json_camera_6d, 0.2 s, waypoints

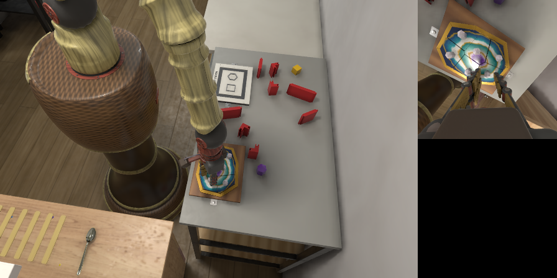R 4 127 952, -1 51 86, 41 78 -47, 33. Base. Camera 1792, 0 -51 -86
{"arm": {"position": [0.004, 0.127, 0.952], "rotation": [0.913, -0.348, 0.214, 0.408, 0.784, -0.467], "gripper": 0.033}, "base": [0.000, 0.000, 0.000]}

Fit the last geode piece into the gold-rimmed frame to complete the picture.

{"arm": {"position": [0.004, 0.104, 0.913], "rotation": [0.914, -0.344, 0.215, 0.405, 0.784, -0.470], "gripper": 0.073}, "base": [0.000, 0.000, 0.000]}
